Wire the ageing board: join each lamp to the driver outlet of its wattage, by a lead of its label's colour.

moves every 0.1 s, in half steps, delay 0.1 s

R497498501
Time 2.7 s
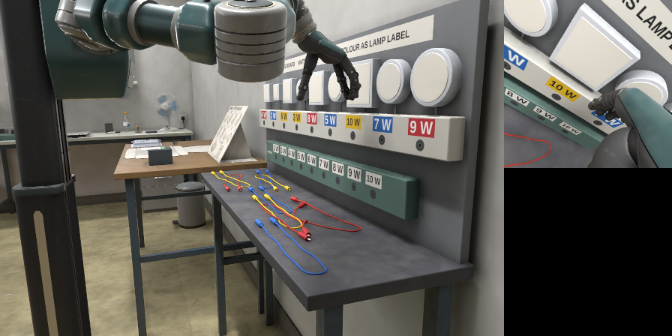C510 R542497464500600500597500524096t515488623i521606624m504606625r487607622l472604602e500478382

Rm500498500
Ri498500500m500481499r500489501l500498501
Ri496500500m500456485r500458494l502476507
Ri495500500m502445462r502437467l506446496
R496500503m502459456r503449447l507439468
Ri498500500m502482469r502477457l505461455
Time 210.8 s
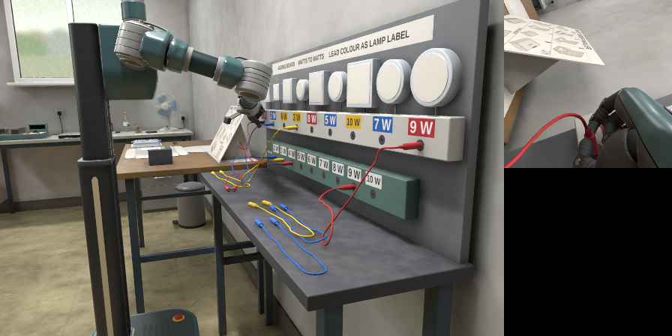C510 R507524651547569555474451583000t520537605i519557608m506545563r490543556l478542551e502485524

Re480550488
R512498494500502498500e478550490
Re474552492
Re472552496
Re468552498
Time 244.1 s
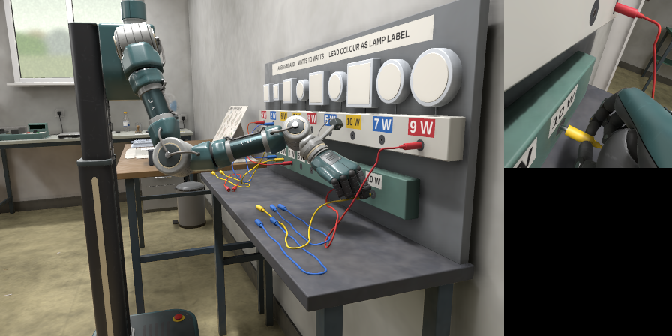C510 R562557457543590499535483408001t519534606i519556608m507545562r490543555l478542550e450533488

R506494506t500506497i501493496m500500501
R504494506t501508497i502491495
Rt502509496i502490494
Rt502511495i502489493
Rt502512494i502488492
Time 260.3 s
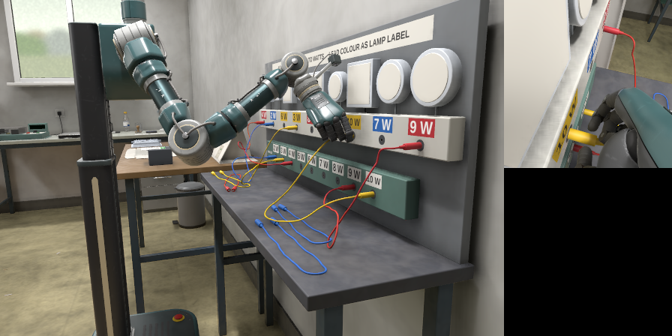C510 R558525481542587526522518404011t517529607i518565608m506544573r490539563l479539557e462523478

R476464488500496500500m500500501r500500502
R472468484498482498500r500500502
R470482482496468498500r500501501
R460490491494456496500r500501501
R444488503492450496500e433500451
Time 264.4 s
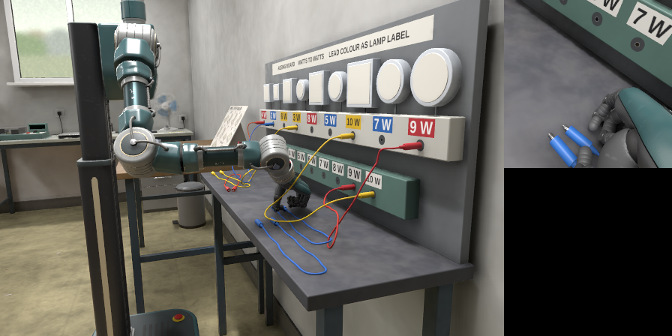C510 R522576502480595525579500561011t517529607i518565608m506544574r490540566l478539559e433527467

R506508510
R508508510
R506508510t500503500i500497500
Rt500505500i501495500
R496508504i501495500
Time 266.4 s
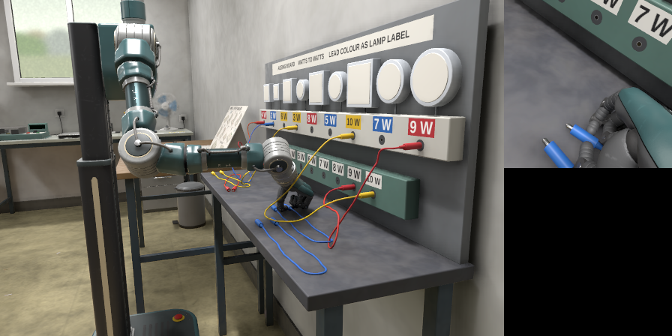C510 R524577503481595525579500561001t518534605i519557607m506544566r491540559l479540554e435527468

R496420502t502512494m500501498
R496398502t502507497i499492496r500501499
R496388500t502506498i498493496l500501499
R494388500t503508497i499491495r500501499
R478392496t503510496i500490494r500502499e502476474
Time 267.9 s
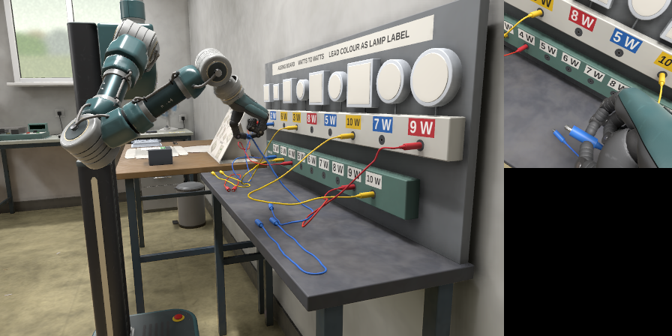C510 R498524487491595530593497537001t518535606i519556608m506545563r490543556l478542551e410519457

R537506449500538496500t502509496i502491495
R535506451500538496500t502507497i502492496
R535504451500538494500i501493496
R535504451500538494500t501508497i501491495
R535506451500538496500t501507497i501493495
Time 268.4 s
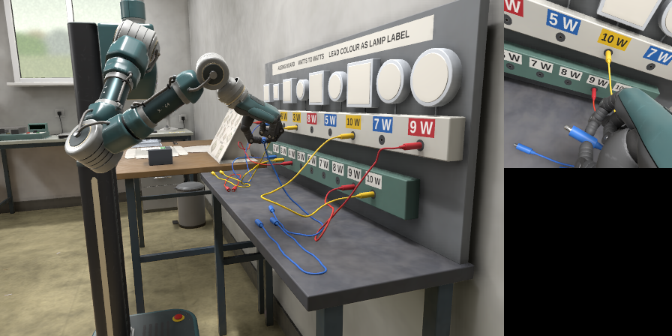C510 R509526473506595531600493503001t518534606i519557608m506545563r490543556l478542551e410522460

R535504453500536496500t501509496i502491495
R535506451500536496500t501506497i501493496
R535504451500538494500t502508496i502492495
R535506453500538494500t501506497i501493496
R535504455500538494500t502508496i502492495
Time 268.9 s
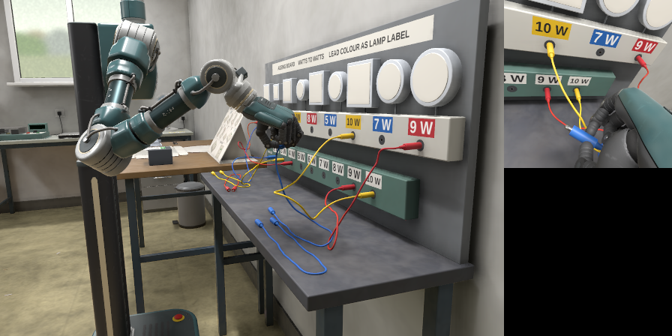C510 R519528459520594528595489469001t518534606i518557608m506545563r490543556l478542551e415525463

R535504453500538496500t502509496i502490494
R535504451500538496500t501511495i502489493
R535506453500538496500t501507498i501493496
R533506454500538496500t501508497i501492496
R535504455500536494500t502509496i502491495
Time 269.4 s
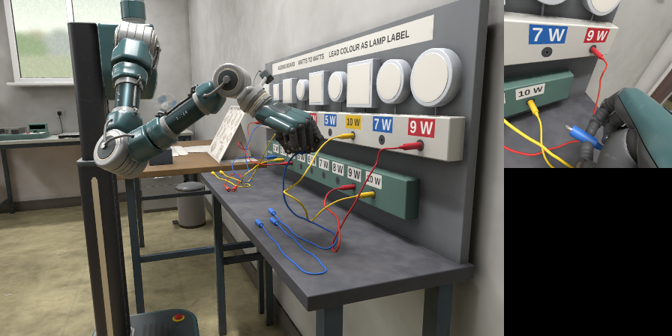C510 R530529446532593519578486439001t518534606i518556608m506545563r490543556l478542551e424528467

R537502457500536494500t502511494i502489493
R539502465500538496500t502513493i502488492
R548498491500538496500t502514493i502487491
R558490521500536496500i501486491
R565482551500532496500
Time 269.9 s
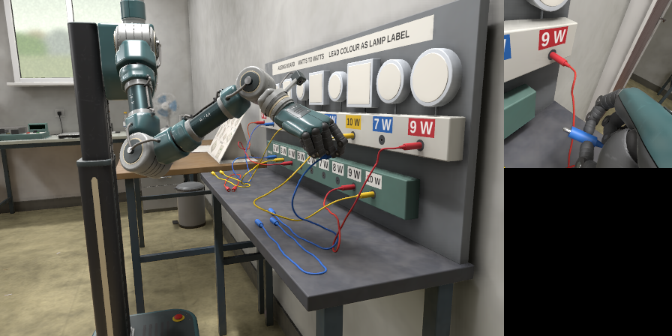C510 R541530436540591507552484416001t518535605i522556608m506545563r490543556l478542551e438529473

R563480565498526498500t503509496i500489494
R555486555498520498500t503505498i500493496
R545492535500516498500
R524496516500510498500t502507497i500492495
Rt501506498i500493496
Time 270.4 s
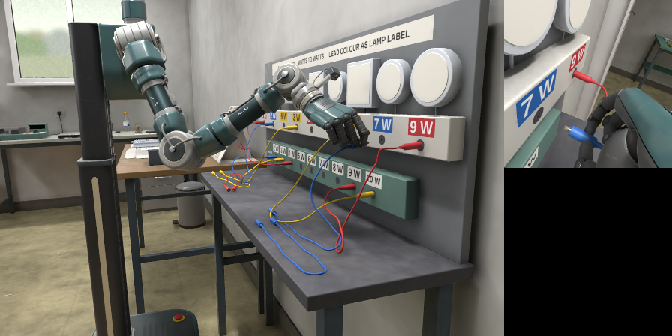C510 R558526448543590497531482407001t519534606i520557608m506545563r490543556l478542551e457529484

hold
hold
R498498502t501507497
hold
hold
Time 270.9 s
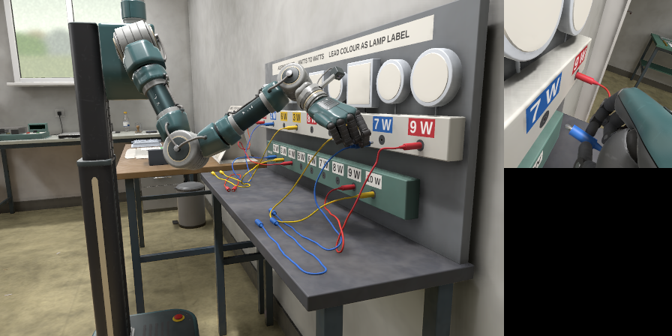C510 R559526449543590496529482406002t519534606i518556608m506545563r490543556l478542551e458528485

R498498504
hold
hold
hold
R504496502500492502500
R510496502500484504500
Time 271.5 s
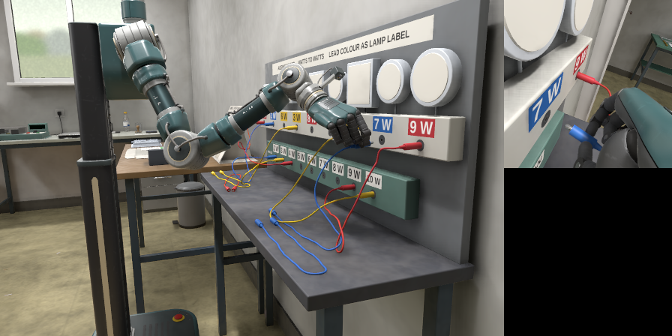C510 R559527449543590497530482406002t519534606i518556608m506545563r490543556l478542551e458528485

R512496504502482504500
R514496506502484502500
R514494506500490500500
R514494506
R510496506500498500500
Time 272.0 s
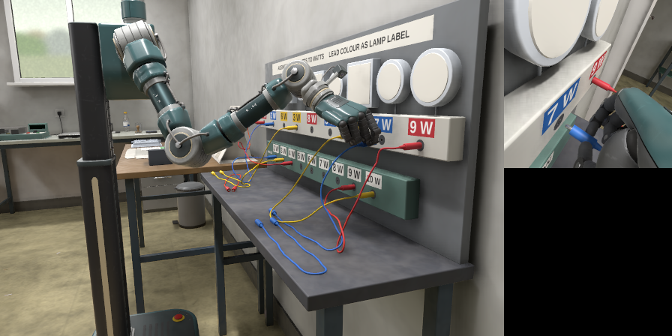C510 R563526450541591503542484411002t519534606i518556608m506545563r490543556l478542551e460526483

R508498506
R506496506
R504494506
R504492506t501508497
R504492506t502509496i502491495
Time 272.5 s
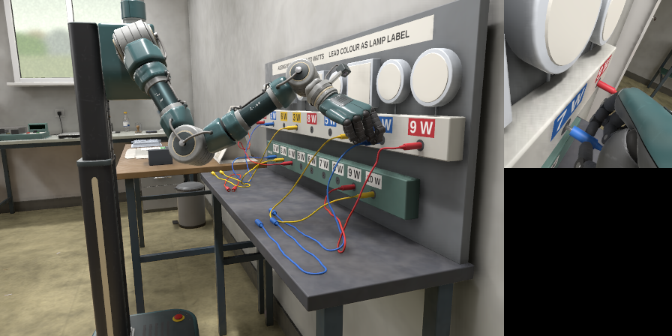C510 R565525451541591503543484411002t518534606i518556608m506545563r490543556l478542551e462525483

R504492504t502511495i502490494
R502496504t502512494i502489493
Rt503513493i503487492
Rt503514493i503486491
hold
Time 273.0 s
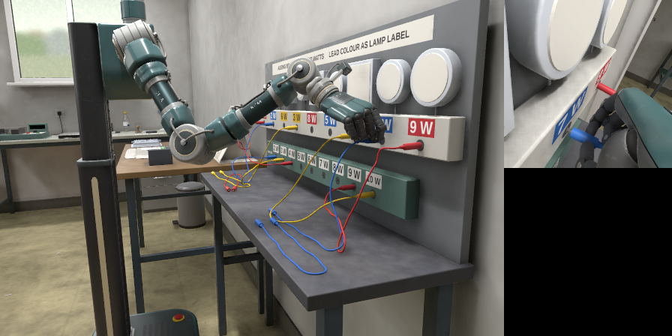C510 R566524451541591503542484411001t518535605i518557608m506545563r490543556l478542551e463525483

R494498504
R488498502
R482498498e488504488
R482498498e488502488
R486496498t502509496i502489494
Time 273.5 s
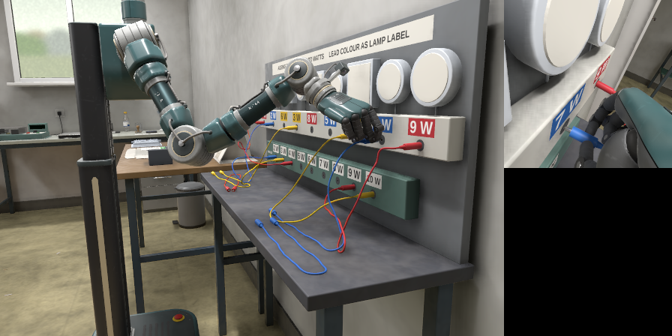C510 R564524451541591503543484411001t518535605i519556608m506545563r490543556l478542551e461525482

Rt502505498i501493496
hold
hold
Rt501506498
hold
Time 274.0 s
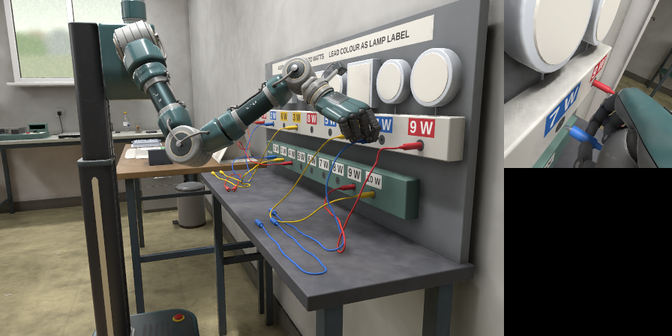C510 R563524451541591503543484411002t519534606i518556608m506545563r490543556l478542551e460526482

R496498500
hold
R496498500
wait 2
R500504502502502500500
R504508502504504500500
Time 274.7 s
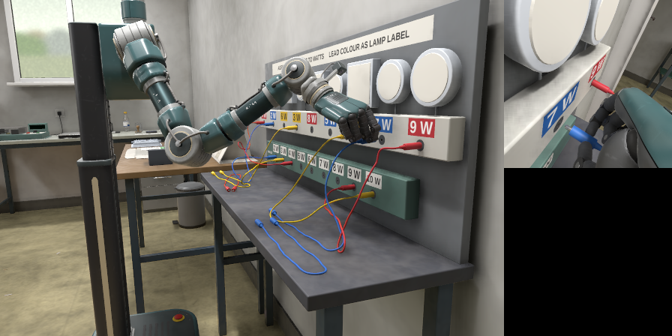C510 R562524450541591503543484411002t519534606i518556608m506545563r490543556l478542551e460526481

R506508504
R506504504502502500500
R504498504500502498500
R504496504
R504496506
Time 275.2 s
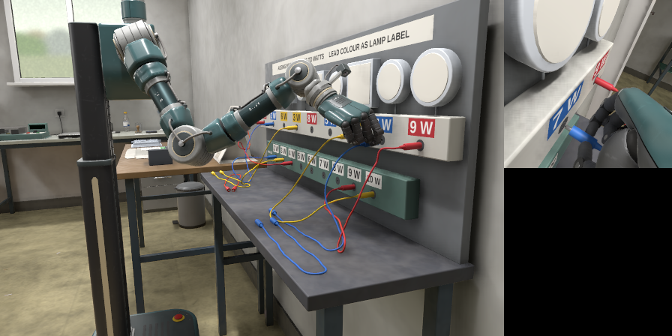C510 R564526450541591504541486410002t519534606i518556608m506545563r490543556l478542551e461525483

R504494506
R504492506t501508496i502492495
R504492504t501510495i502491494
R504494504t501511495i502489494
Rt502512494i502488492
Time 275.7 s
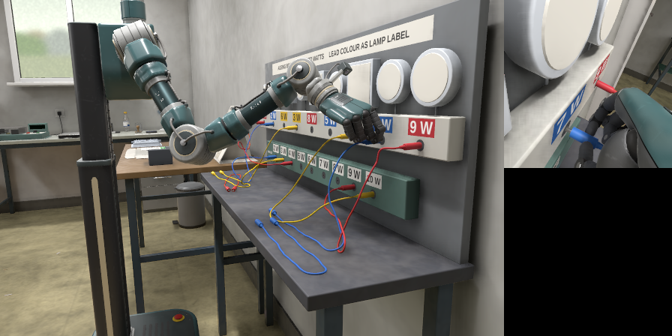C510 R565525451541591503540485410001t518534606i519556608m506545563r490543556l478542551e463525483

Rt503513494i503487492
Rt503514493i503486491
hold
hold
R494498502
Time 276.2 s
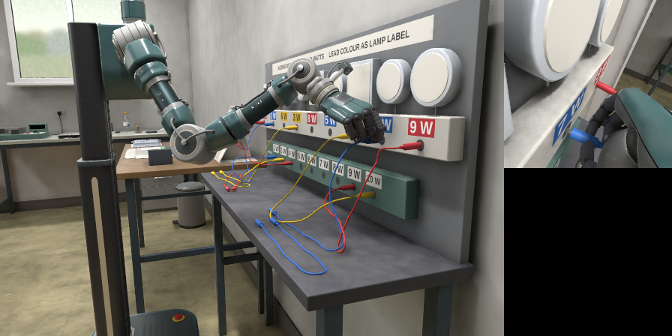C510 R566525451541591503540485409001t517535605i519556608m506545563r490543556l478542551e463525483

R488498500
R482498498
R482496498t502510496i502489493
R486496498t502505498i502493496
hold
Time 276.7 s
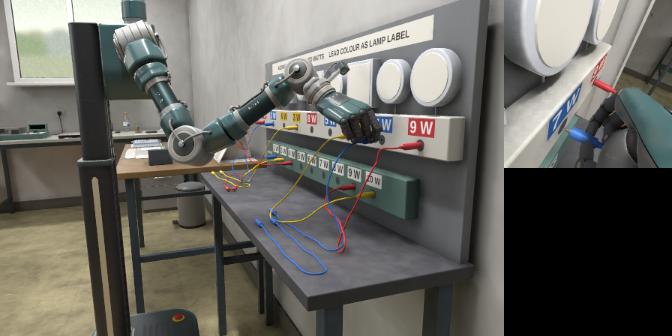C510 R563524451541591504540485410001t518535606i519556608m506545563r490543556l478542551e461526483

Ri501493496
hold
hold
R498500502
R500504502502504498500
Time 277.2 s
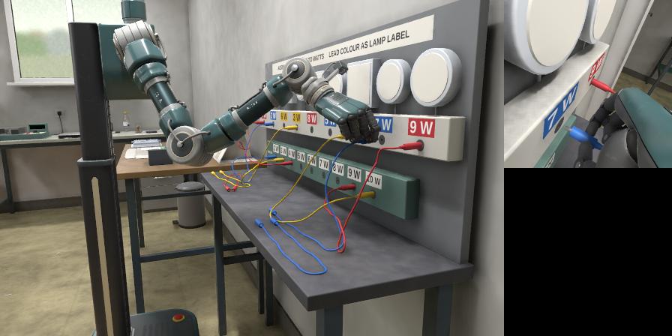C510 R563524450541591504540485410002t519534606i518556608m506545563r490543556l478542551e461526483

R502510502504508496500
R504508502504506496500
R504502504502504498500
R504498504
R504496504
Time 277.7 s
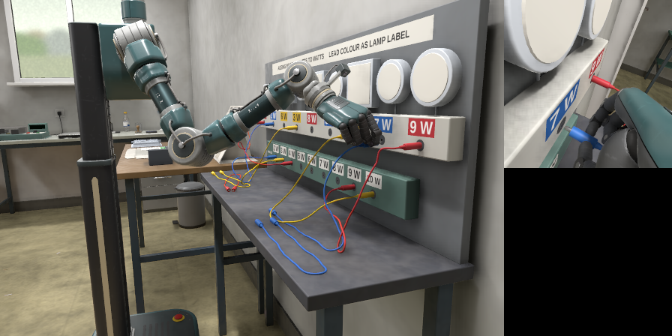C510 R564526451543590504536487408002t519534606i518556608m506545563r490543556l478542551e461526485

R504496504
R504494504
R506492506t501508497i502492495
R506490506t501509496i502490494
Rt502511495i503489493
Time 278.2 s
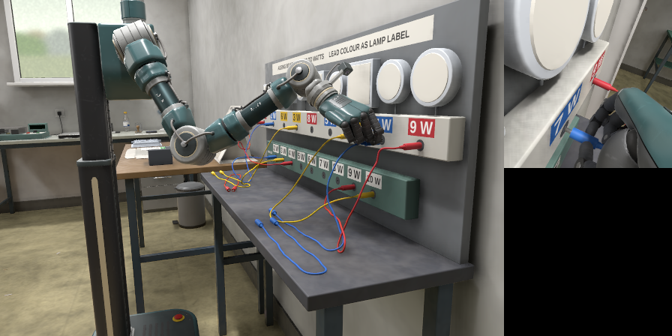C510 R565525451543590504535487407001t518534606i518556608m506545563r490543556l478542551e463525485

Rt503512494i503488492
Rt503513494i501486491
R500496508t503513494i498484489
Ri503486491
hold
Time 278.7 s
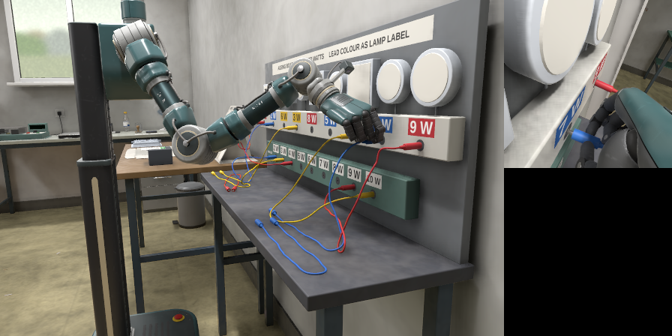C510 R566525451543590504535487407001t517535605i519556608m506545563r490543556l478542551e464525485

hold
R498498504
R494498502
R488498500
R484498498
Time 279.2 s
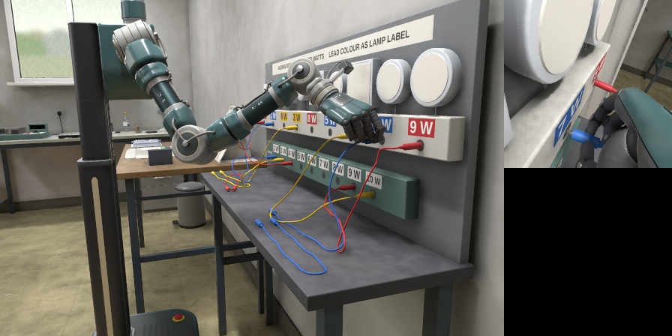C510 R566525451544590504536487407001t517535606i519556608m506545563r490543556l478542551e463525485

R484498498t503509496i502489493
Rt503505498i501493496
R494498500
hold
Rt501506498
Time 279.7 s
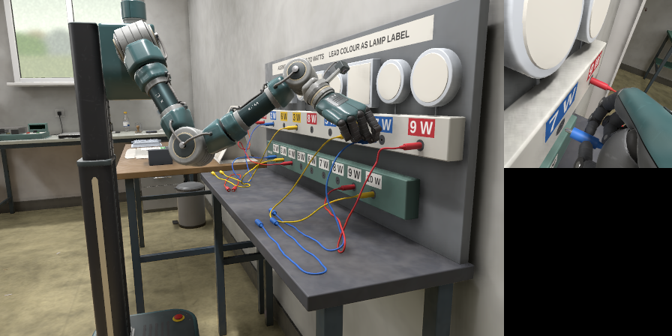C510 R563525451544590504536487408001t519534606i519557608m506545563r490543556l478542551e461526485

hold
R498498500500498500500
R500498500500494502500
R502498502500490502500
R504496504500492502500
